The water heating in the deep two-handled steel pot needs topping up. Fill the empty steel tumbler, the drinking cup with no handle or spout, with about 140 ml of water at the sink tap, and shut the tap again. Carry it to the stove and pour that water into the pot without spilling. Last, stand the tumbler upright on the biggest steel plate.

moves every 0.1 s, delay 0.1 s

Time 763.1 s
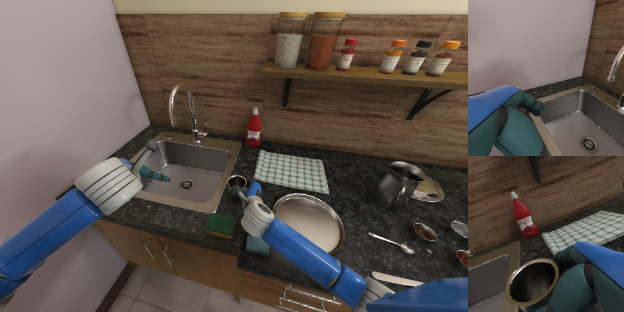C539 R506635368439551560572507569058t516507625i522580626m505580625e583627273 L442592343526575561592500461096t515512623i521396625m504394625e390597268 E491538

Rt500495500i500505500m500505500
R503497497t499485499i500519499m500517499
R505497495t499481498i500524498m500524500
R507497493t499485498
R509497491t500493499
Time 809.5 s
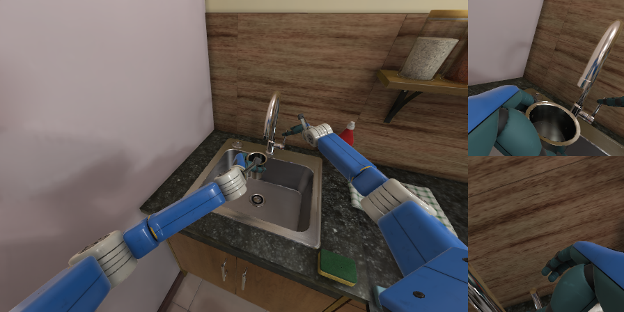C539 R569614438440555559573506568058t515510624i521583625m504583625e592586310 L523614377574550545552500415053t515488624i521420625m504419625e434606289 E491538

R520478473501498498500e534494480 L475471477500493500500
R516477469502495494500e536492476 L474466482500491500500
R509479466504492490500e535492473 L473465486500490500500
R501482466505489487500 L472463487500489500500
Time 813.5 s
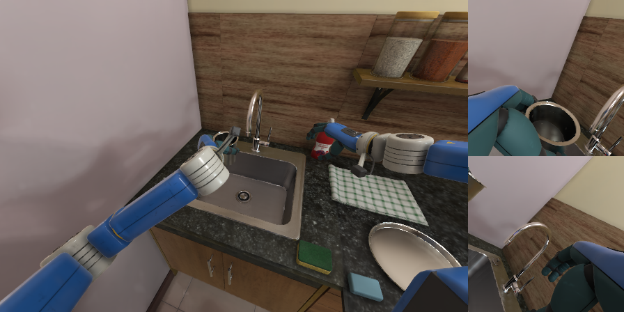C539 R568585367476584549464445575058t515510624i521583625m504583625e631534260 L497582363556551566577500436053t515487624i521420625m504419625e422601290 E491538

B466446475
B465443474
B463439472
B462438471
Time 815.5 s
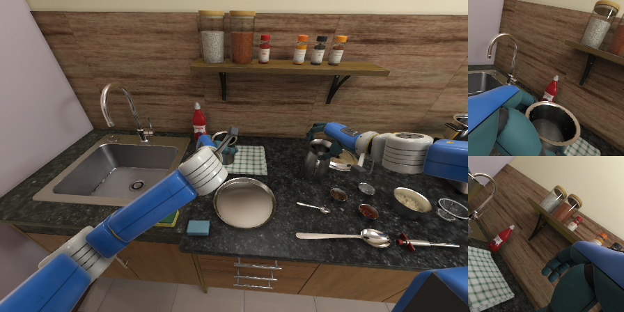C539 R568585367477584549463445575058t515510624i521583625m504583625e633534259 L497582363556550566577499436053t515487624i521420625m504419625e424602289 E491538

B494451480
B493444477
B492438475
B491434473
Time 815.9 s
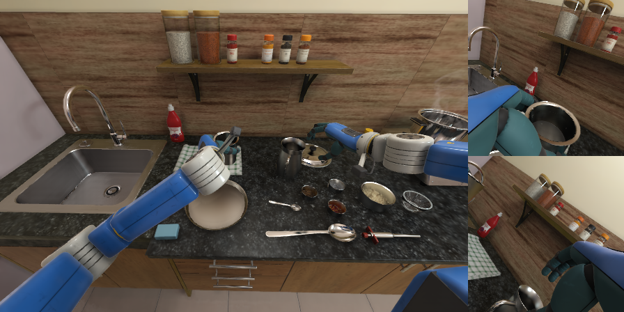C539 R568586367476584549464445575058t515510624i521583625m504583625e629534259 L497582363555551566577500436053t515487624i521420625m504419625e421601289 E491538

R500497496 B490430471
B490429470
B490428470
B490428470
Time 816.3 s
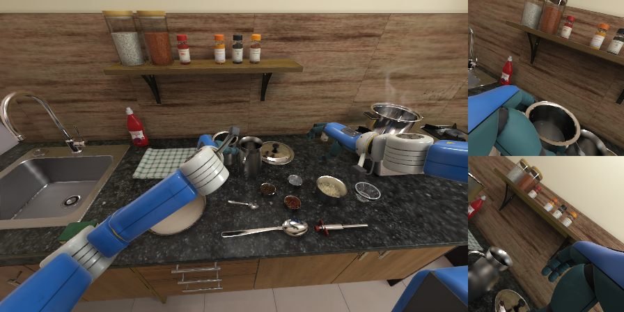C539 R567585367476584549464445575058t515510624i521583625m504583625e628534260 L497582363555551566577500436053t515487624i521420625m504419625e419602289 E491538

B490429471
B491433473
B492440475
B493446477
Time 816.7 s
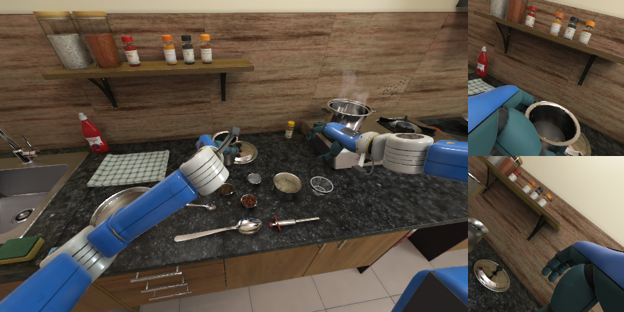C539 R567586367475583549464445575058t515510624i521583625m504583625e627534259 L496582363555551566577500436053t515488624i521420625m504419625e418602289 E491538

B494453480
B496462484
B497472488
B498482492
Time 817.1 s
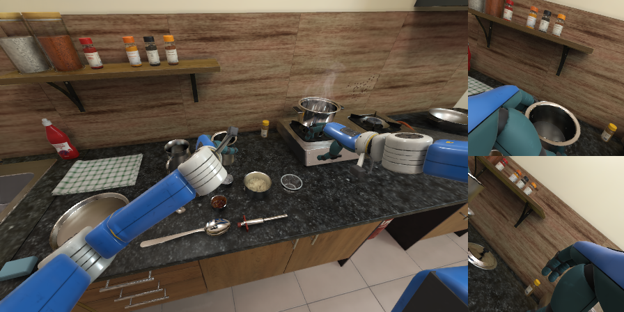C539 R566586366475583549464445575058t515510624i521583625m504583625e627534259 L495582363555551566577500436053t515488624i521420625m504419625e418602289 E491538

B499491497
B501494498
B504489495
B507479491
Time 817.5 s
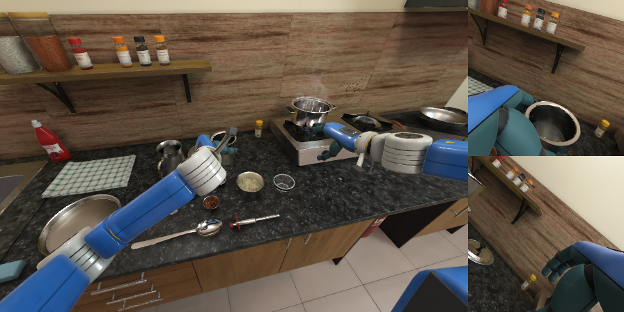C539 R566585366476584549464445575058t515510624i521583625m504583625e630534259 L495582363555551566577500436053t515487624i521420625m504419625e421602289 E491538

B510469487
B512460484
B514451480
B516445478
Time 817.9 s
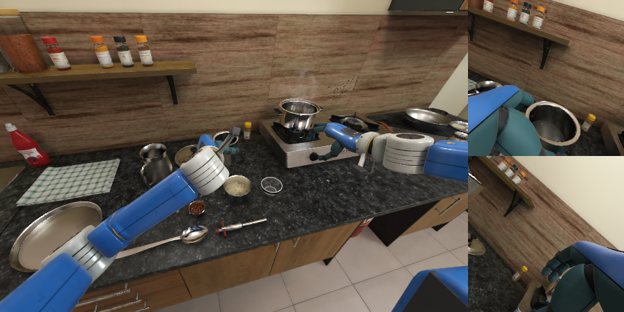C539 R568585367476584549464445575058t515510624i521583625m504583625e631534259 L497582363556550566577500436053t515487624i521420625m504419625e422602289 E491538

B518440475
B519436473
B520432471
B520430471
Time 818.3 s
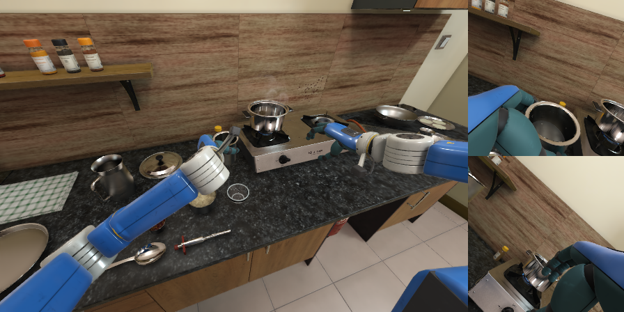C539 R568585367476584549464445575058t515510624i521583625m504583625e629534258 L497582363555551566577500436053t515487624i521420625m504419625e420601288 E491538

B521428470
B521429470
B520432471
B519436473
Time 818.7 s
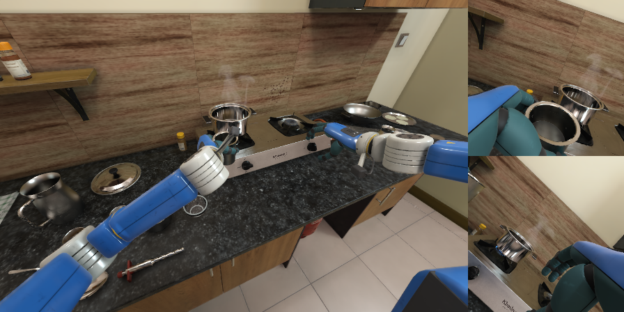C539 R567586367476584549464445575058t515510624i521583625m504583625e628534258 L496582363555551566577500436053t515487624i521420625m504419625e419602287 E491538

B517441476
Lt500485498 B516446477
B514453480
B512462484
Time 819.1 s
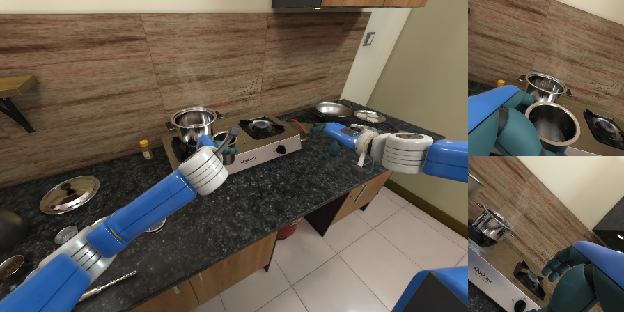C539 R567586366476584549464445575058t515510624i521583625m504583625e628534258 L496582363555551566577500436053t515487624i521420625m504419625e419602287 E491538

B509470488
B506480491
B503490495
hold
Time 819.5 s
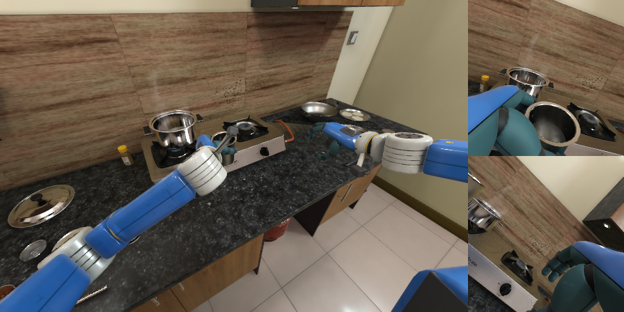C539 R566586366475584549464445575058t515510624i521583625m504583625e628534258 L495582363555551566577500436053t515487624i521420625m504418625e419602288 E491538

hold
hold
hold
hold
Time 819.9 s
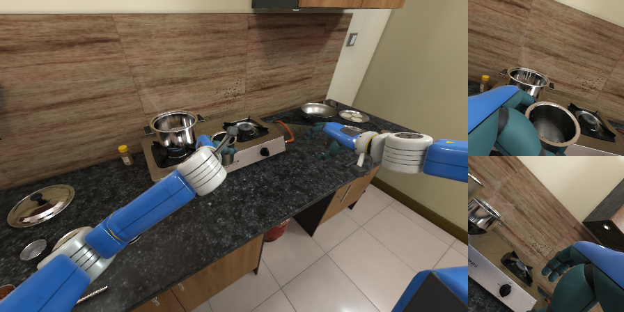C539 R567585366476584549464445575058t515510624i521583625m504583625e632534259 L496582363555551566577500436053t515487624i521420625m504418625e422602290 E491538

hold
hold
hold
hold
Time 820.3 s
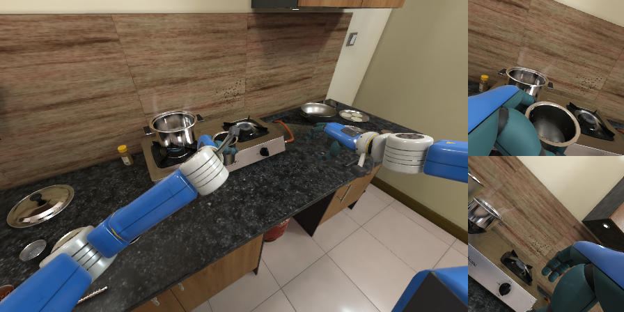C539 R567586367476584549464445575058t515510624i521583625m504583625e631534259 L496582363555551566577500436053t515487624i521420625m504418625e422602290 E491538

Lt502485499
L495498501
L492497505
L485496511
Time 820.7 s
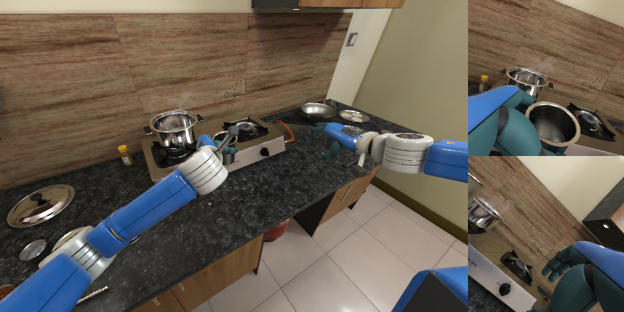C539 R567585367476584549464445575058t515510624i521583625m504583625e631534259 L496582364555551566577500436053t515488624i521421625m504419625e422602290 E491538

L479495516
L471494522499500501500
L467493526e482490499
L462493529e481487499
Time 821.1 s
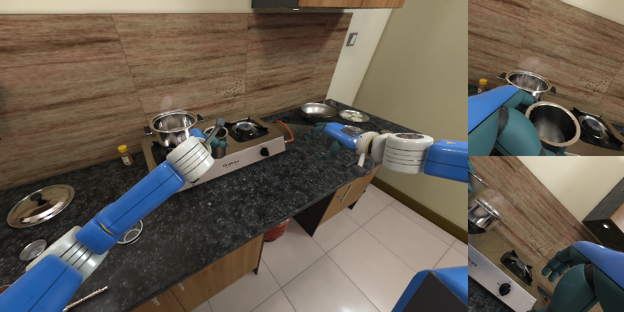C539 R567585367476584549464445575058t515510624i521583625m504583625e631534259 L487581371555552565577500436053t515488624i521420625m504419625e418600289 E491538

L461493530499499500500e482488499
L461492531e485487501
L462491531e486487501
L462492531500500501500
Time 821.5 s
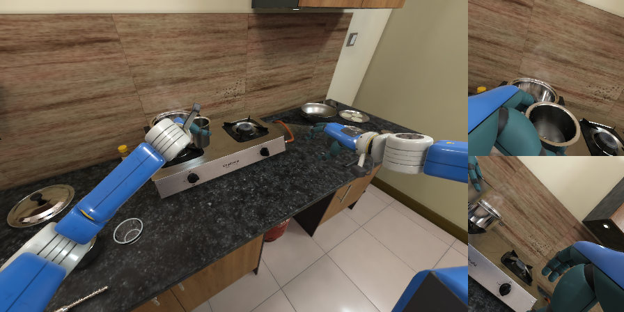C539 R567585367476584549464445575058t515510624i521583625m504583625e632534259 L472579384554553565577499436053t515488624i521420625m504419625e411595289 E491538

L461492530
L461492530499500501500
L461492530499499501500
L463493530499499502500
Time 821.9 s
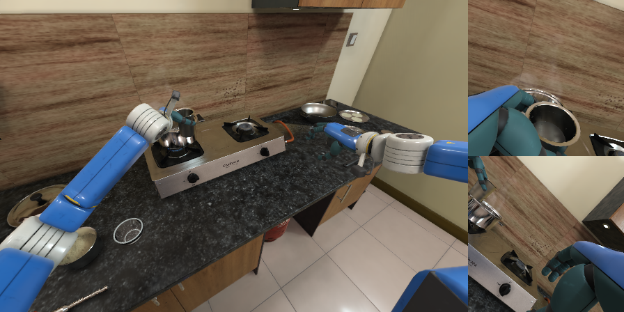C539 R567585367476584549464445575058t515510624i521583625m504583625e632534259 L457576396554554564577499436053t515488624i521420625m504419625e407590289 E491538

L463494530500500503500e496481507
L463494529500500504500e496480507
L462494528500499505500e499480508
L464494527500499506500e503480510
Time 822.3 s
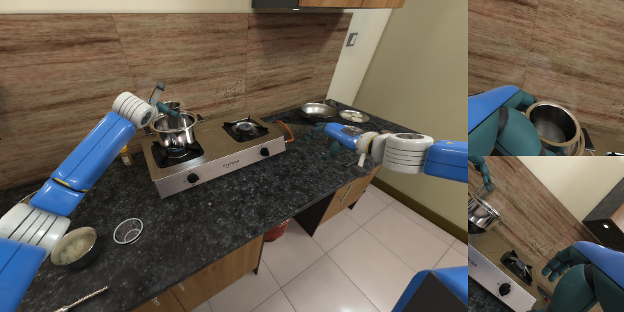C539 R567585367476584549464445575058t515510624i521583625m504583625e632534259 L443575409552557564577502436053t515488624i521420625m504419625e405583291 E491538

L464495527500500507500
L464496527499500509500
L465496526499500511500
L470495522499499513500
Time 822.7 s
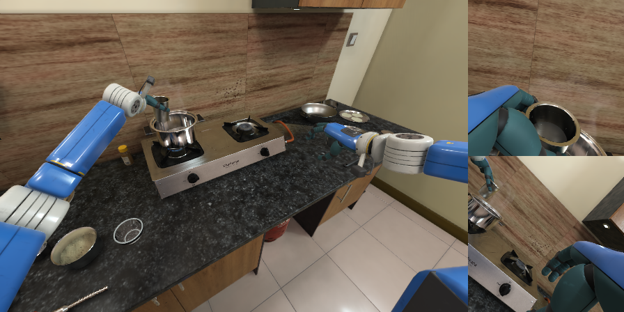C539 R567586367476584549464445575058t515510624i521583625m504583625e632534259 L429574420545563563576509436053t515488624i521421625m504419625e407575295 E491538

L477496516500499516500
L487496508499500517500
L495497501499500518500
L499497498499500517500
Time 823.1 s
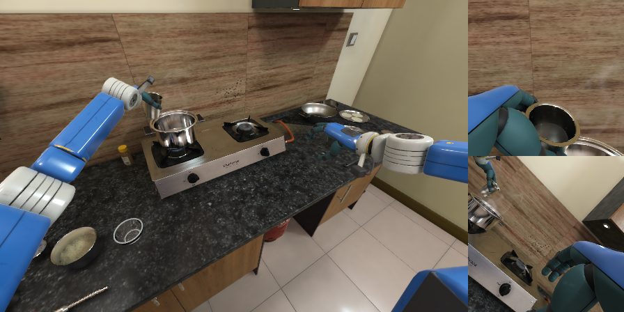C539 R567586367476584549464445575058t515510624i521583625m504583625e632534258 L420574426531572562573524436053t515488624i521421625m504419625e411567299 E491538

L500498497499500517500
L500498498499500517500
L500499498499500516500
L500500498499500516500
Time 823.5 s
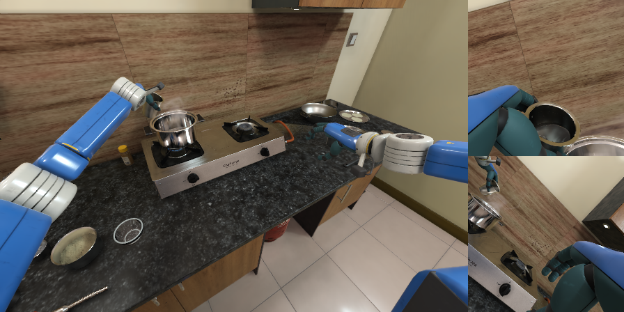C539 R567586367476584549464445575058t515510624i521583625m504583625e632534258 L420574426513578561565540435053t516488624i521421625m504419625e412566300 E491538

L500500498499500515500
L501501498499500514500
L501501498499500513500
L501501498499500512500e504497503
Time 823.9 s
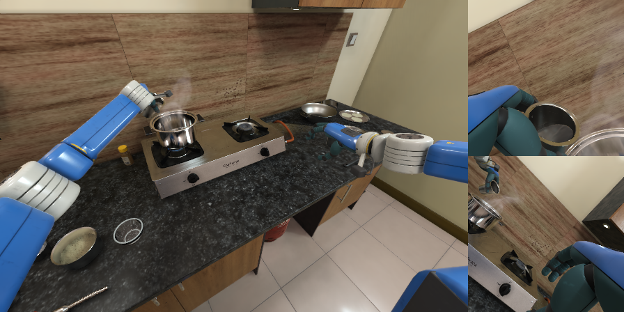C539 R567586367476584549464445575058t515510624i521583625m504583625e632534258 L420575426497580560556551435053t516488624i521421625m504419625e413566301 E491538

L501501498499500512500
L501501498499499512500
L502501498499500512500
L503501499499500512500
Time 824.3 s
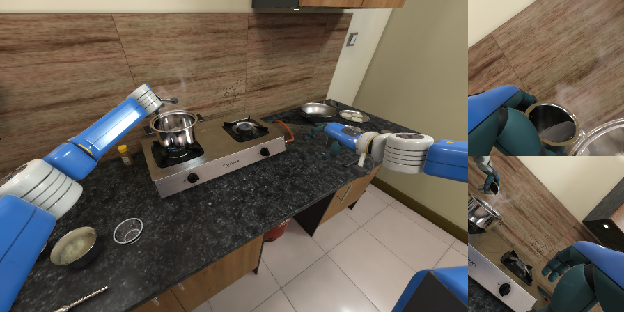C539 R567585367476584549464445575058t515510624i521583625m504583625e632534258 L420576426483579558547558434053t516488624i521421625m504419625e414565302 E491538

L502501499499500512500
L503500499499500512500
L502498498499500512500
L502496498499500512500
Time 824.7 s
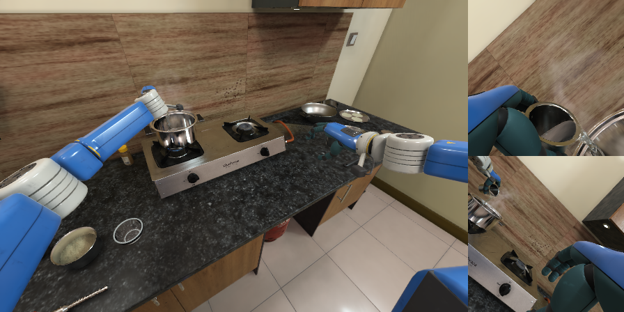C539 R567585367476584549464445575058t515510624i521583625m504583625e632534258 L421577426471577557537564433053t516488624i521421625m504419625e416565302 E491538

L502495498499500513500
L503495498499500513500
L503495498499500512500
L503495499499500512500
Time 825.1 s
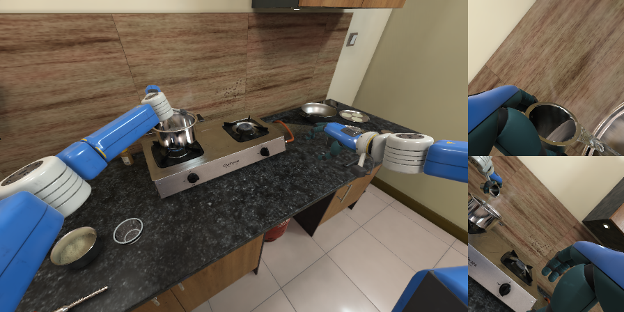C539 R567585367476584549464445575058t515510624i521583625m504583625e632534258 L421576426458571556525569432053t516488624i521421625m504419625e417564303 E491538

L504495499499500512500e507495503
L504495498499500514500e507494504
L504495498499500514500
L505495499499500515500
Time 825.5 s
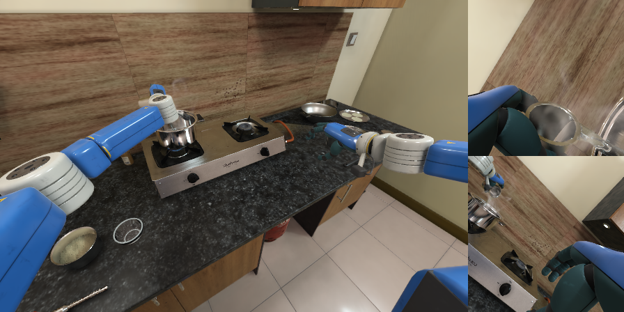C539 R567585367476584549464445575058t515510624i521583625m504583625e632534258 L422574426446563555513571431053t516488624i521421625m504419625e419563304 E491538

L506496499499500516500
L505496499499500516500
L505496499499500515500
L505496499499500513500
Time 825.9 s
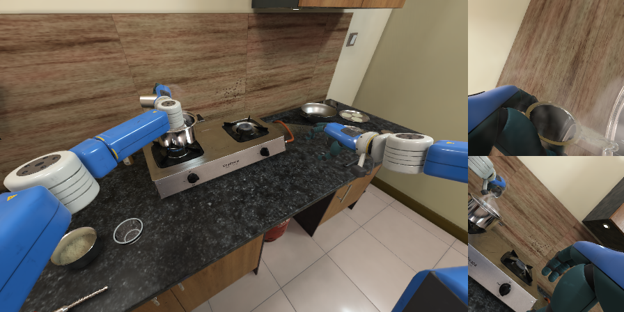C539 R567586367476584549464445575058t515510624i521583625m504583625e632534258 L424573427433551554498571430053t516488624i521421625m504419625e422562305 E491538

L504497498499500511500
L502498498499500508500
L501498498500500506500
hold
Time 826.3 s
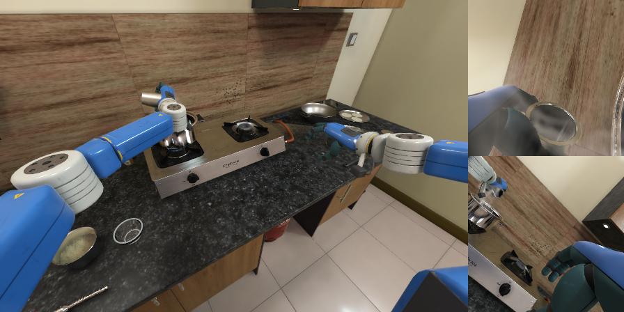C539 R567586367476584549464445575058t515510624i521583625m504583625e632534259 L426572427427542554488569429053t516488624i521421625m504419625e424562306 E491538

hold
hold
hold
hold
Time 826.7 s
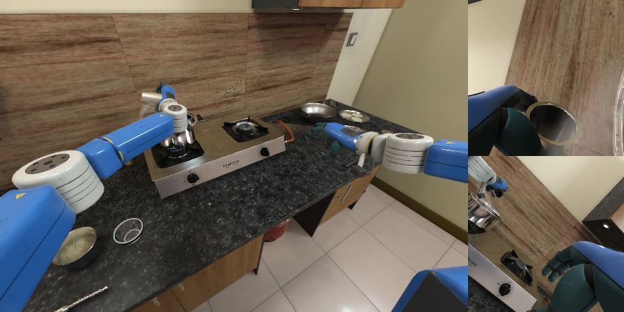C539 R567585367476584549464445575058t515510624i521583625m504583625e632534259 L426572427426541554486569429053t516488624i521421625m504419625e424563306 E491538

L499499498
hold
hold
hold
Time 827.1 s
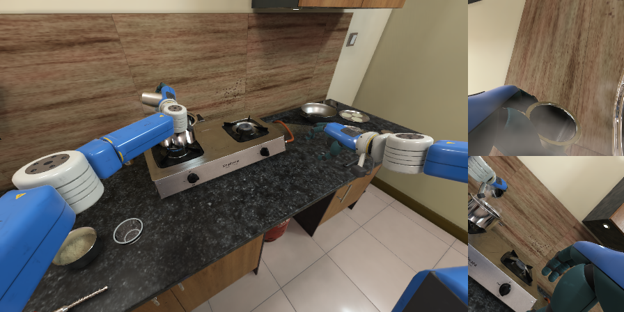C539 R567585367476584549464445575058t515510624i521583625m504583625e632534259 L426572427426541554486569429053t516488624i521421625m504419625e424563306 E491538

L499499498500500498500
L498499498500500495500
L496500498501500491500
L494500498501500488500
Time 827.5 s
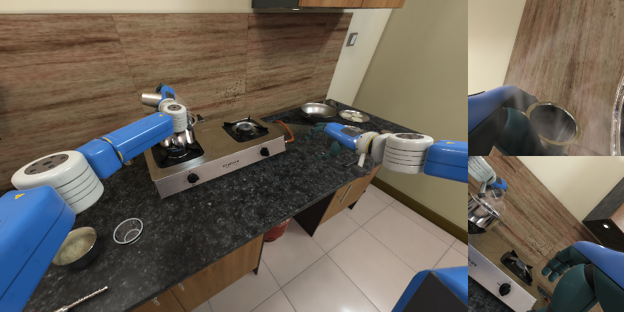C539 R567585367476584549464445575058t515510624i521583625m504583625e632534259 L426572427428544554489570429053t516488624i521421625m504419625e424563306 E491538

L492501498502500484500
L491500498502500481500
L491501498502500480500
L491502497502500479500e492498498
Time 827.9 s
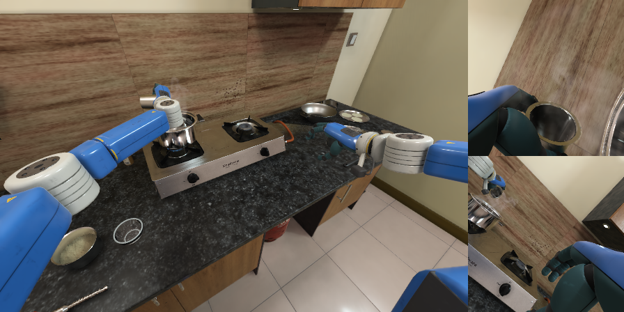C539 R567585367476584549464445575058t515510624i521583625m504583625e632534259 L424574427439557555505572431053t516488624i521421625m504419625e422563305 E491538

L492504497502500479500e493501498
L493502498502500480500e494502497
L495503497501500480500e494503496
L497501495501500480500
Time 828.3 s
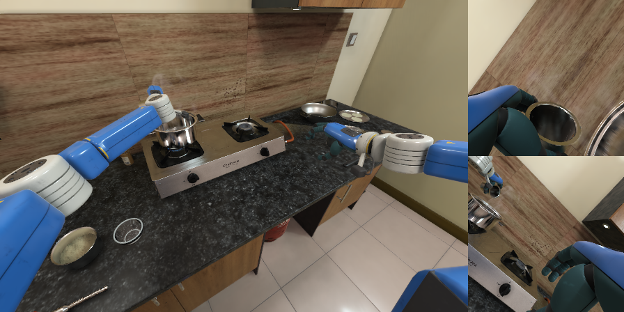C539 R567585367476584549464445575058t515510624i521583625m504583625e632534259 L422576426457571556525569432053t516488624i521421625m504419625e418564304 E491538

L500501492502500480500
L504499489502500480500
L509497486502500480500
L514496483502500480500
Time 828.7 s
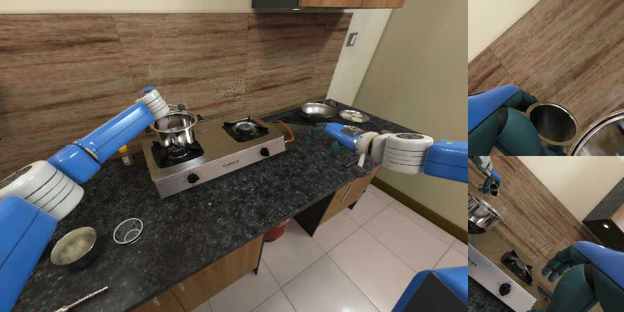C539 R567586367476584549464445575058t515510624i521583625m504583625e632534259 L424577424478578558543561434053t516488624i521421625m504419625e414566302 E491538

L517495480502500480500
L519494479501500480500
L521494478501500480500
L523495477502500480500e492511493
